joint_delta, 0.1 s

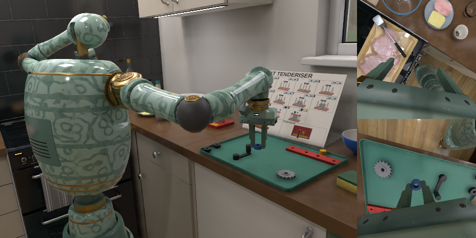R joints 117 108 -101 105 -137 123 -56, 284 -596 80, -1 -1 -100, -16 99 -1, 25. L joints 165 77 -115 131 160 -127 99, 336 330 284, 29 0 -96, 0 -100 0, 110. Torso joints 317. Base. Camera -594 -989 446, 74 61 -27, 62 -78 -6

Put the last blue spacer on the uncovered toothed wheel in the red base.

R517442480526528495491495 L500501500500500500500500 B500500500
